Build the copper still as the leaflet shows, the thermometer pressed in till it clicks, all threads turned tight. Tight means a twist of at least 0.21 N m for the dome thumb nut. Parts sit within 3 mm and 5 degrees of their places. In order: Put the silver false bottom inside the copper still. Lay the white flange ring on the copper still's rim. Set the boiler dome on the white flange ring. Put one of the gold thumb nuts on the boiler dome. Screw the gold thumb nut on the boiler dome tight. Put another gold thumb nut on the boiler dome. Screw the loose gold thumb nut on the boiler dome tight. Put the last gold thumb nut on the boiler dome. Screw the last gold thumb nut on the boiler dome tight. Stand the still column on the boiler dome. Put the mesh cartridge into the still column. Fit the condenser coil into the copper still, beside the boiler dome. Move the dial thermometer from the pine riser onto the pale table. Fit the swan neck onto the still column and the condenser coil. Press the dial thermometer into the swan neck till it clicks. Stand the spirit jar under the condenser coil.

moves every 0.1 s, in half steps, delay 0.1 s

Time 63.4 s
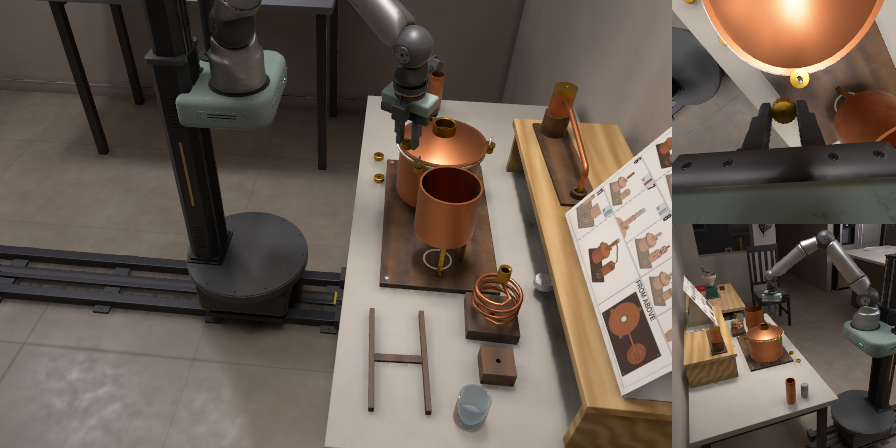C542 R544666507506599509583501444027e476563546

R529498505500482500500
R521508503
R512508504
hold
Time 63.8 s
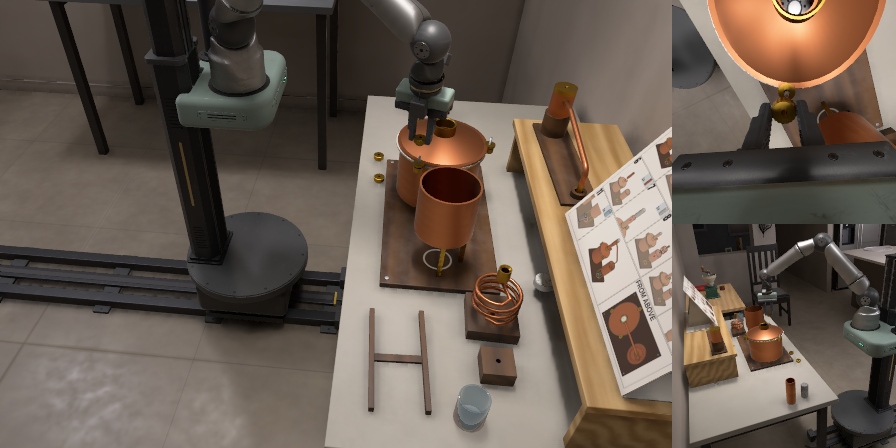C542 R550665508504599510590501457027e479565544

hold
hold
hold
R502504499
R502508499
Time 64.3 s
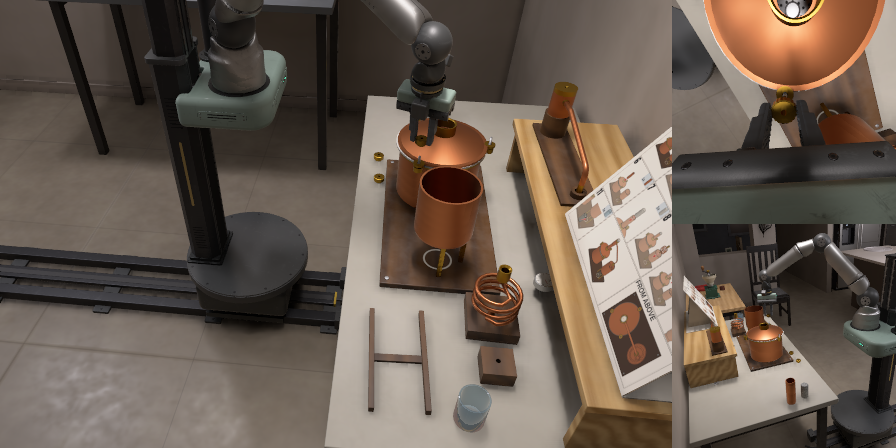C542 R551665509504599510590501457027e479566544

R500510500
R498510501
R500512500498500501500
R500512500
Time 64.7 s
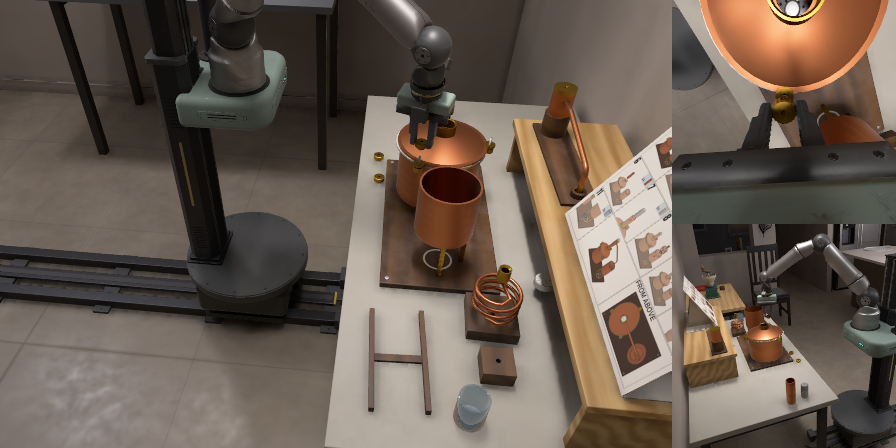C542 R551668509504599510590501456027e480566544

R500510500
R499510498
R500510500
R500510500
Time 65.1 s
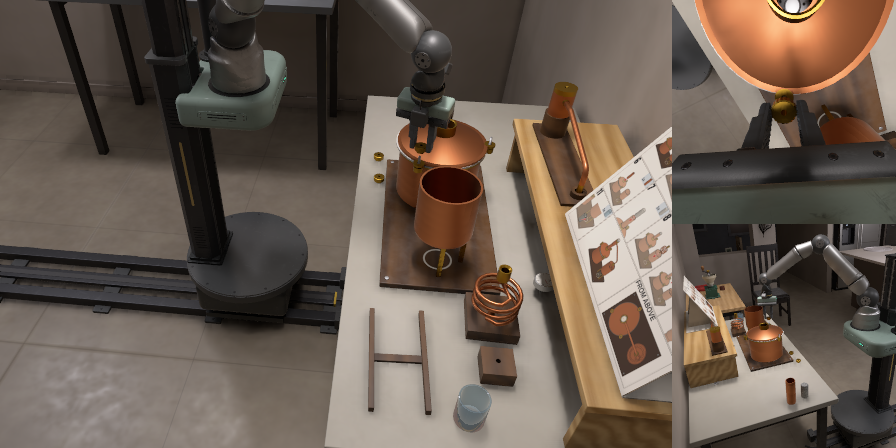C542 R551670509504600509590501456027e481567543

R500510500
R500510500
R500510500
R500510500
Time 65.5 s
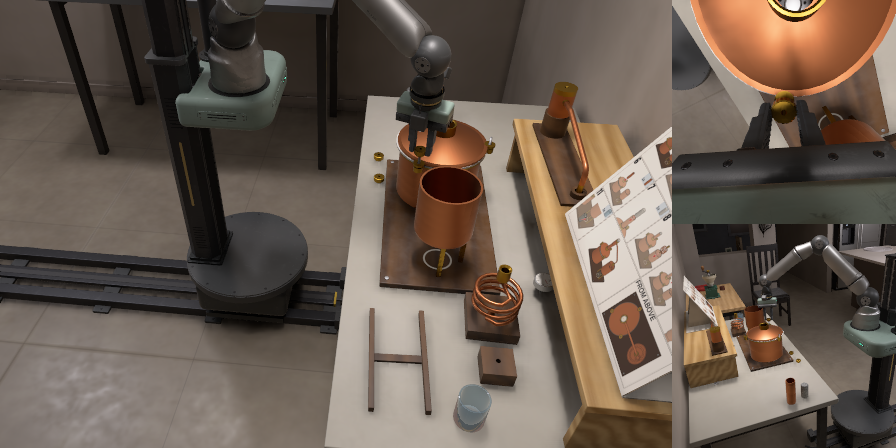C542 R551673509504600509590501457027e481568543

R500510500
R500510500
R500510500
R500510500
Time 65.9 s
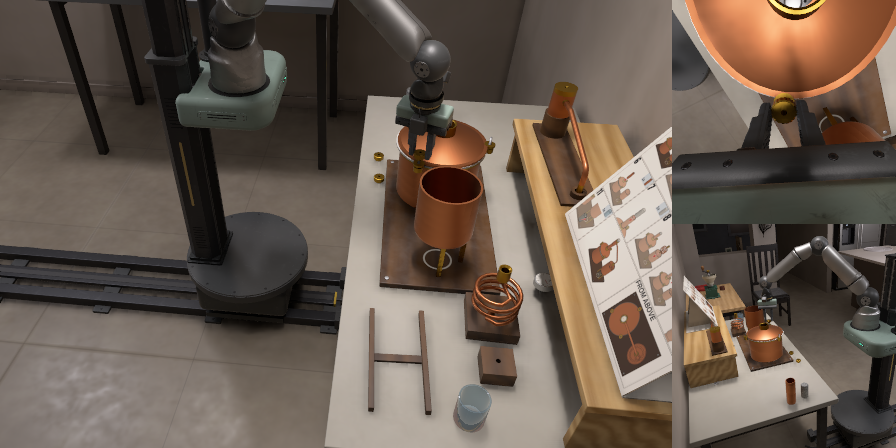C542 R551675509504600509590501457027e482569542

R500510500
R500510500
R500506500
hold
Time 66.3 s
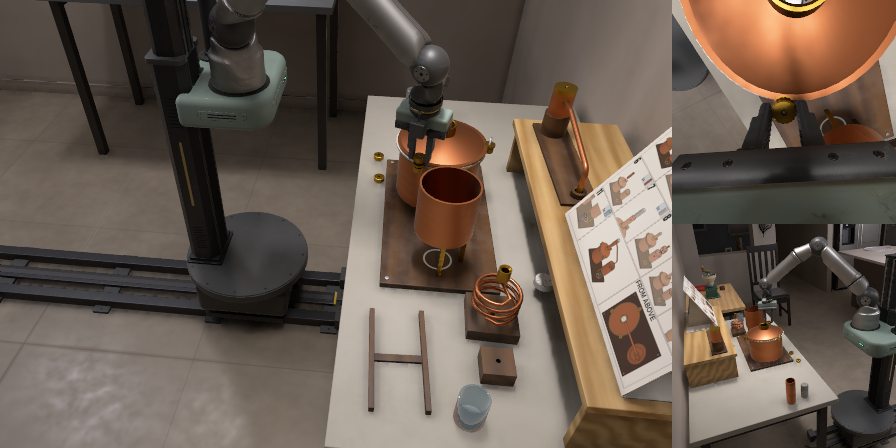C542 R551677509504600509590501457027e483570541

hold
R500502500500500500512
hold
hold
hold
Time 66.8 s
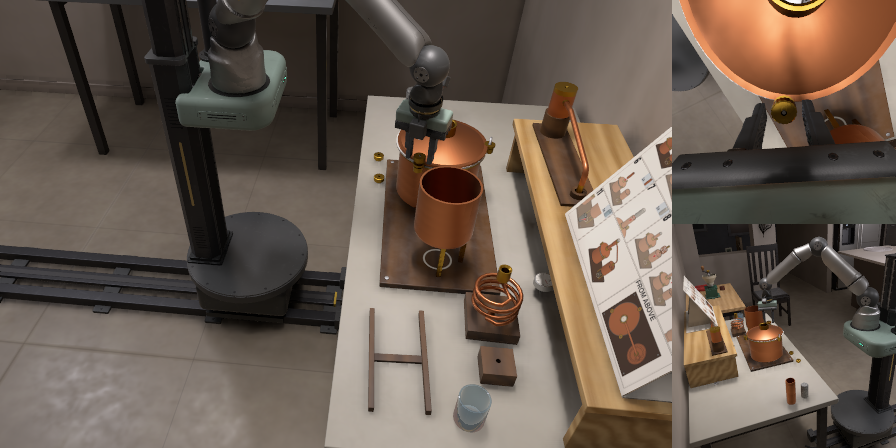C542 R551677509504599509590501456039e483570541

R500500500498500501500
R500500500495500503500
R500500500492500503500
R500498500491500504500
R500498500491500504500
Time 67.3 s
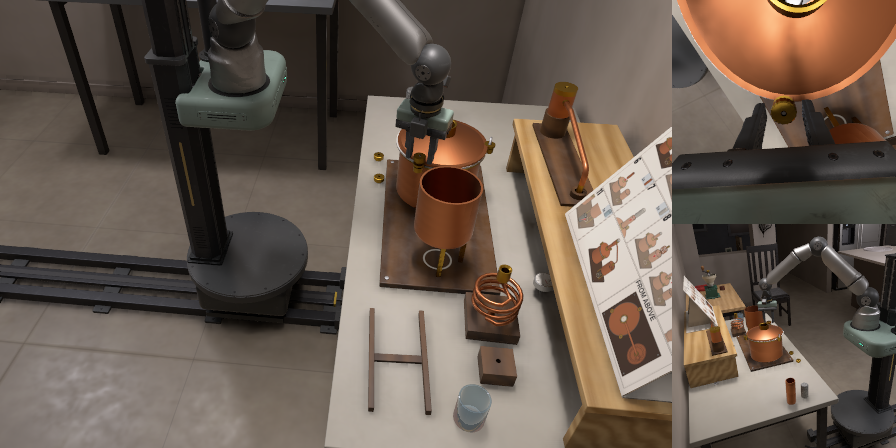C542 R551677509502600506590501456039e484569543

R501500502492500503500
R499500498495500503500
hold
hold
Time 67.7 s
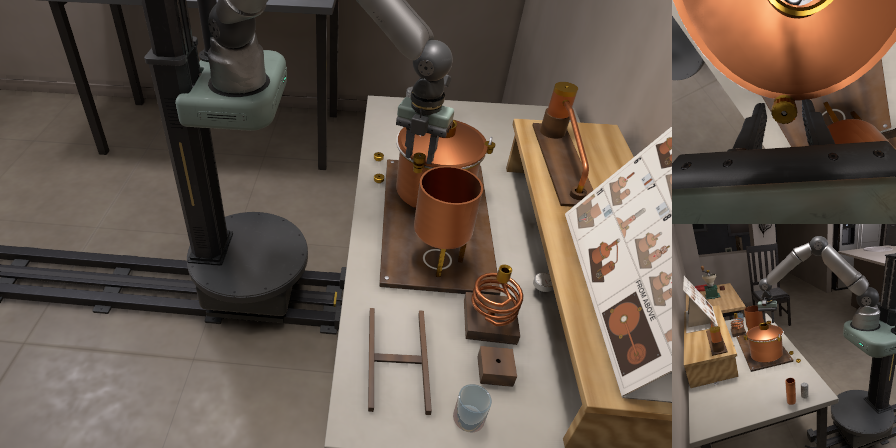C542 R551677509500600500590501456039e485569545

R500500500
hold
R500500500500498500500
R500500500500496500500
R500500500500486500500
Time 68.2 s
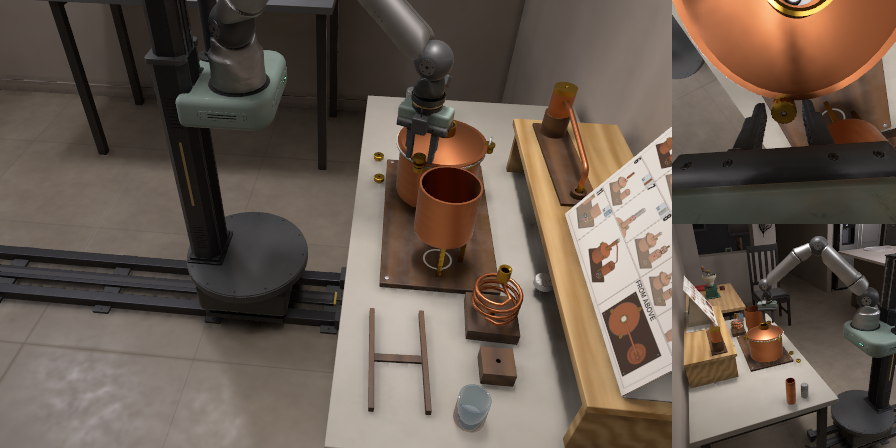C542 R551677509499600500590501457039e485569545

R500500500500468500500
R500500500500448500500
R500500500500434500500
R500502500502428499500
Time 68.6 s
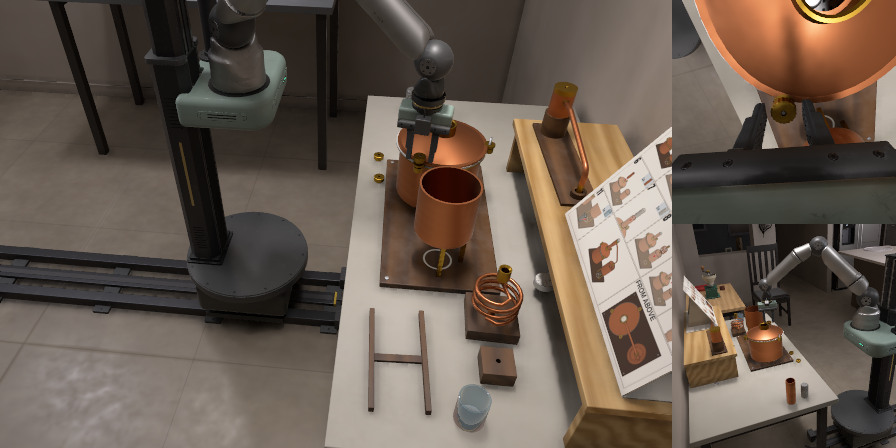C542 R551677509499600500598501479039e484569544

R500502500502428499500
R500500500500428500500
R500498500500428500500
R500500500500430500500
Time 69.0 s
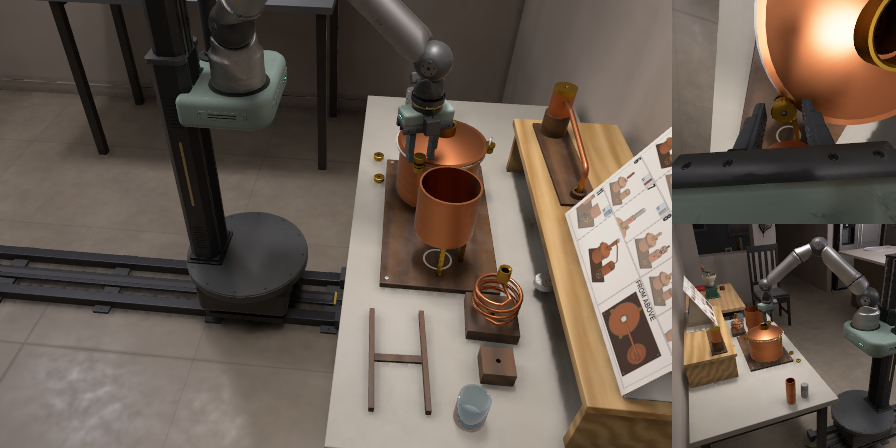C542 R551677508499600500594501533039e481570540

R500500500500436500500
R501500502502448499500
R500500500502464499500
R500500500500480500482
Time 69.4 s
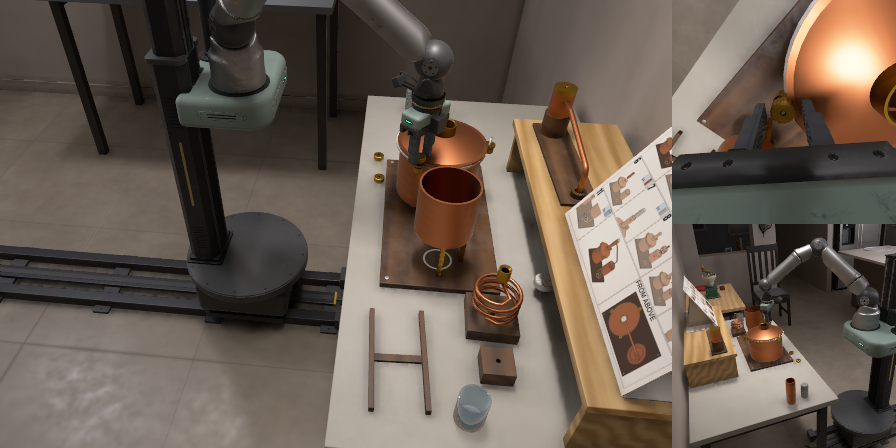C542 R551677509499600500568500573039e479572536

hold
hold
hold
R500500500500502500493
hold
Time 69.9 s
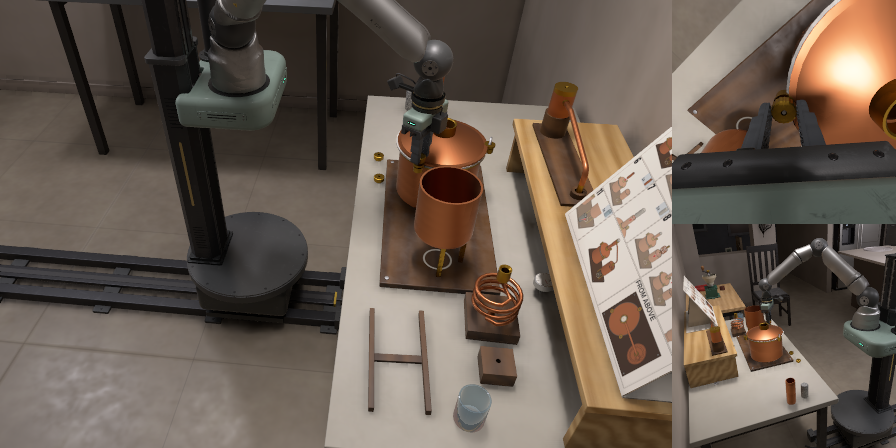C542 R551677508499600500561500579027e478572535

hold
R500500500500526500500
R500500500500554500500
R500500500500578500500
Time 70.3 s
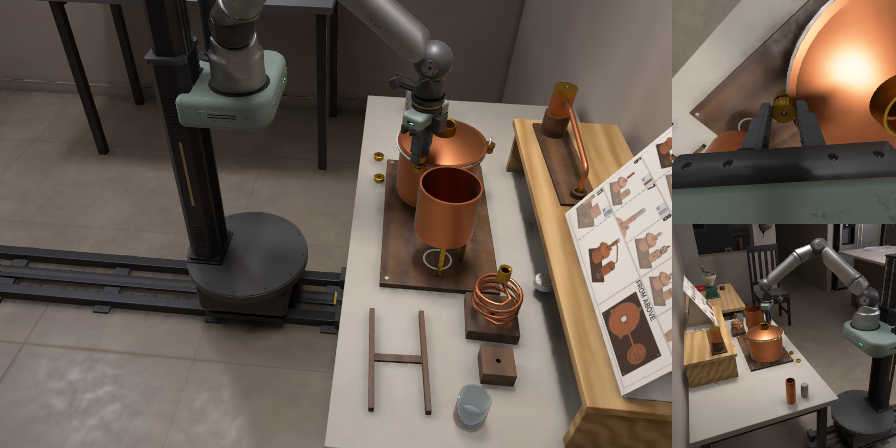C542 R551677508500600500568500574027e478572536

R500500500500598500500
R500500500498606501500
R500500500498608501500
R500500500498608501500
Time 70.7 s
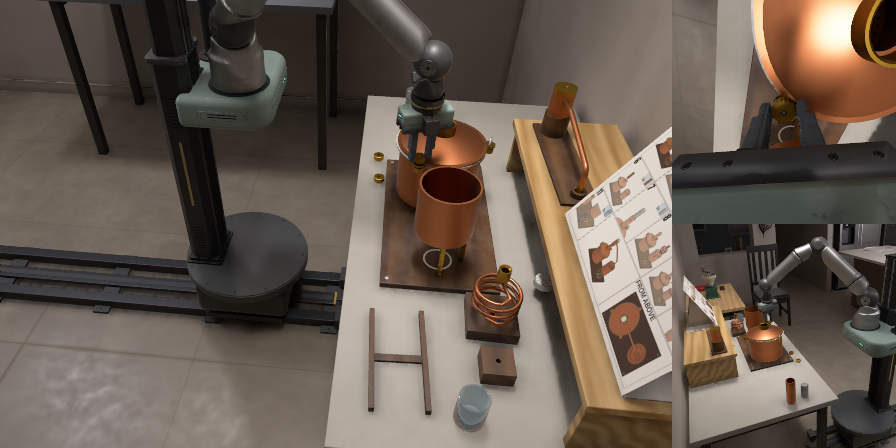C542 R551677508500600500599500514027e482570541

R500500500498608501500
R500500500498608501500
R500500500500608500500
R500500500500608500500
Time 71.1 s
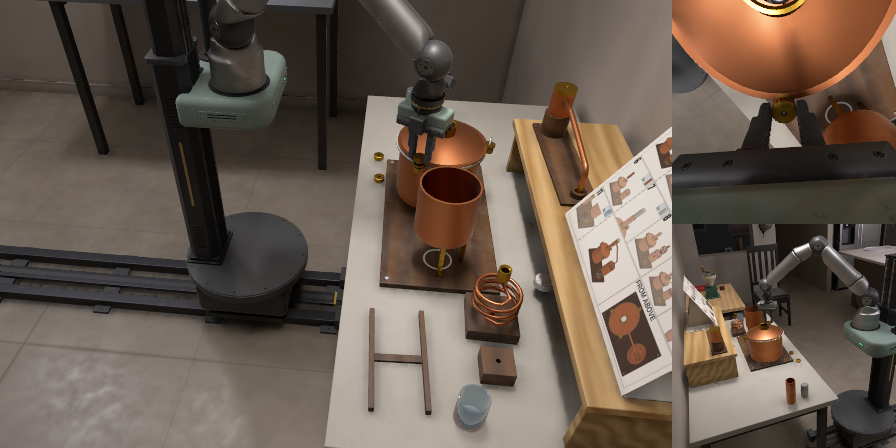C542 R551677508500600500577500437027e487568547

R500500500500608500500
R500500500500608500500
R500500500500608500500
R500500500498608501500
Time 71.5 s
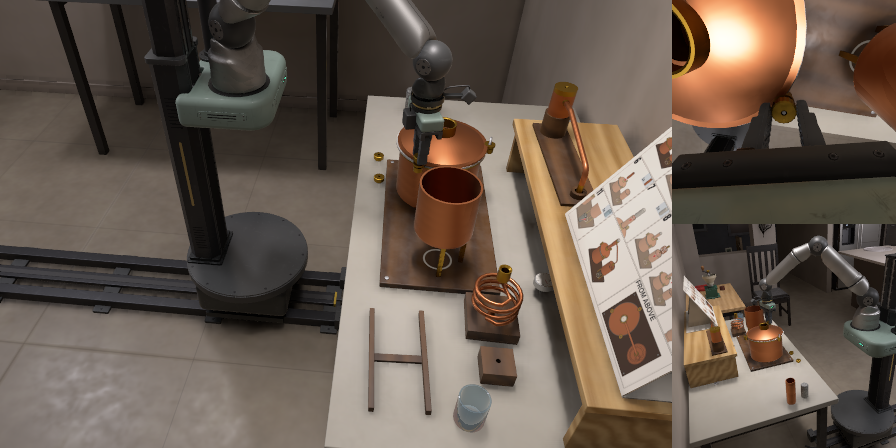C542 R551677508500600500506500400027e491568553

R500500500499608503500
R500500500500608500500
R500500500500608500500
R500500500498608501500
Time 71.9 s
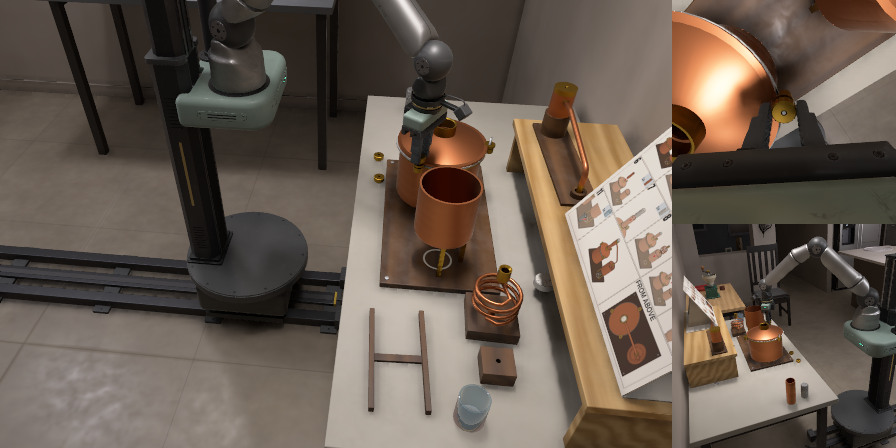C542 R551677508500600500431500428027e496568559

R500500500498608501500
R500500500500608500500
R500500500500608500500
R500500500498606501500
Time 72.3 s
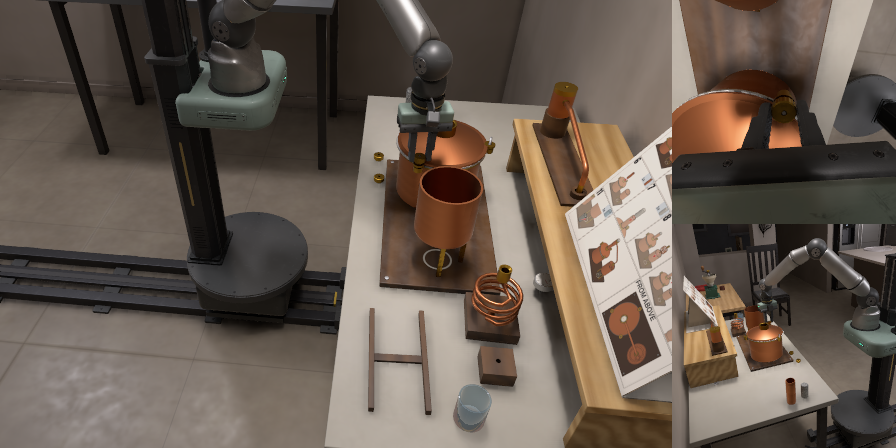C542 R551677508500600500401500511027e501570566

R500500500498608501500
R500500500500608500500
R500500500500604500500
R500500500500588500500
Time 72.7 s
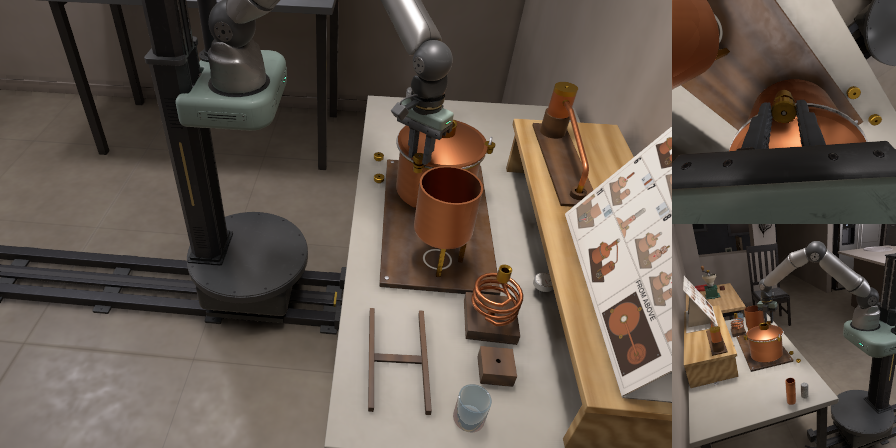C542 R551677508500600500440500580027e506572572

R500500500500568500500
R500500500500546500500
R500500500500528500512
hold
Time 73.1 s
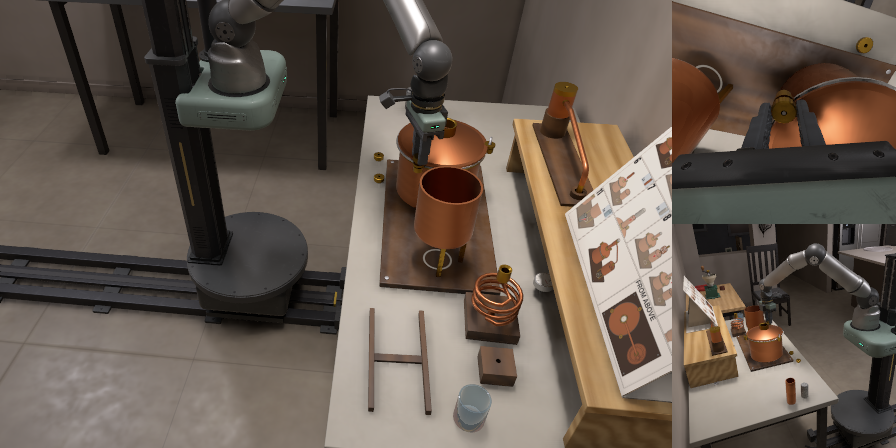C542 R551677508500600500479500598027e508574574

R501500502501496502500
R500500500501476502500
R500502500500454500500
R500500500499426498500
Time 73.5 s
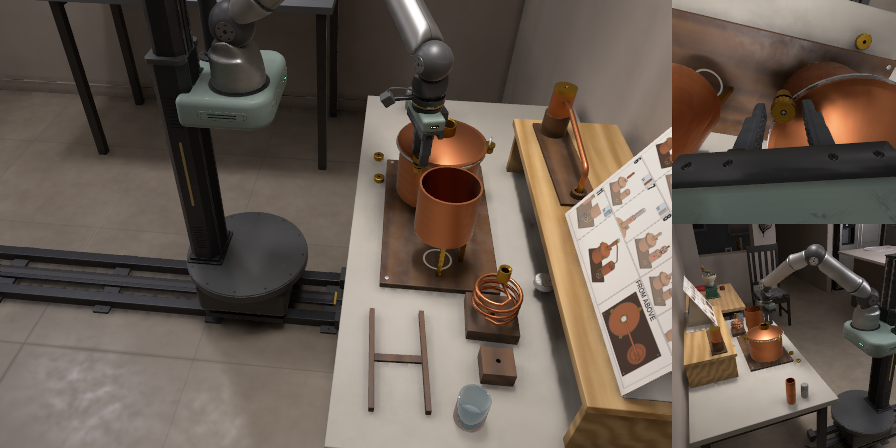C542 R551677509499600501477499597039e508574574

R500500500500404500500
R499500498500394500500
R500500500500390500500
R500500500500390500500
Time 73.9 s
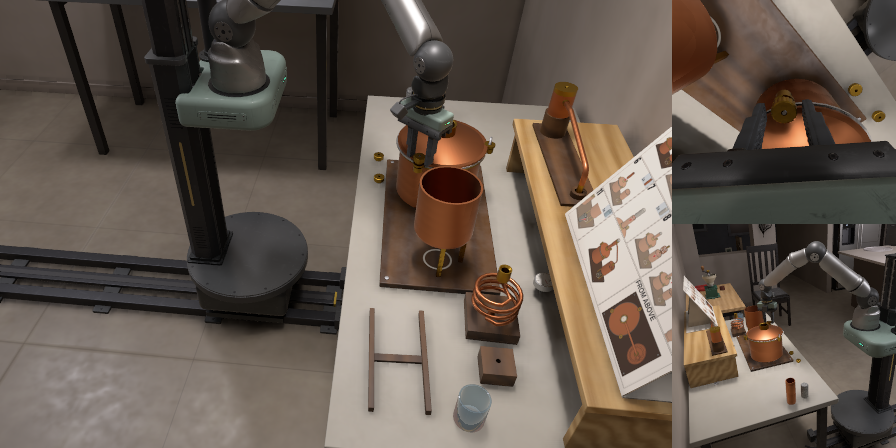C542 R551677508500600500422500562039e504571569

R500500500500392500500
R500498500502392499500
R500500500501392502500
R500502500500392500500
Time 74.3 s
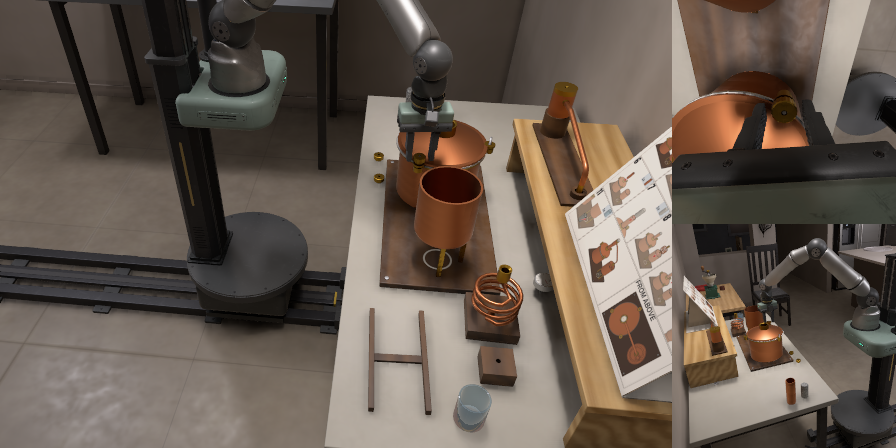C542 R551677509500600500401500484039e499569563

R500500500502392499500
R500498500500392500500
R500500500500392500500
R500500500500392500500
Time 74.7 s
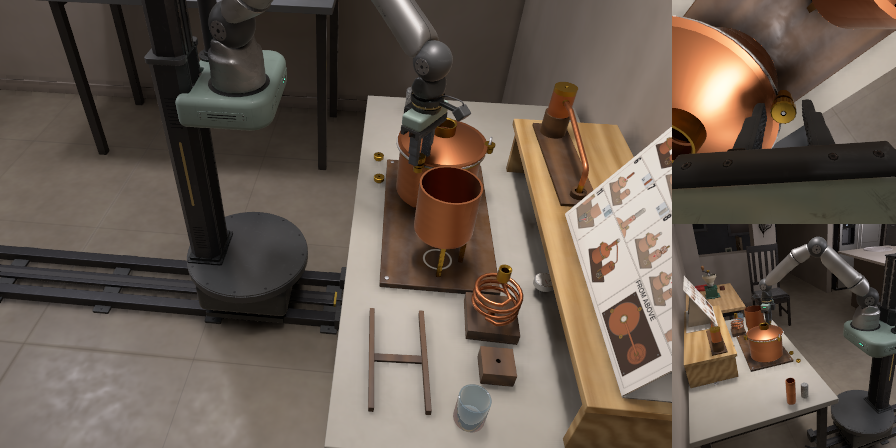C542 R551677508500600500445500417039e494568558

R499500498500392500500
R501500502501392502500
R500500500501392502500
R500502500502392499500
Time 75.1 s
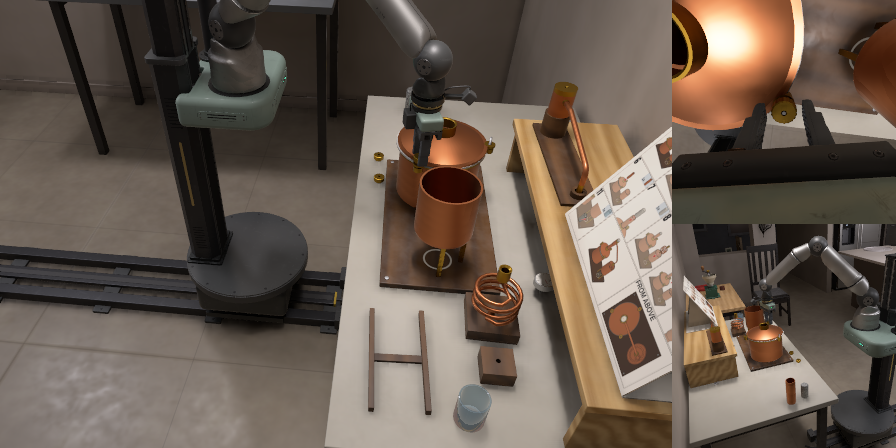C542 R551677509499600500524500403039e490568552

R500500500502392499500
R500500500500392500500
R500500500500394500500
R500500500500412500500
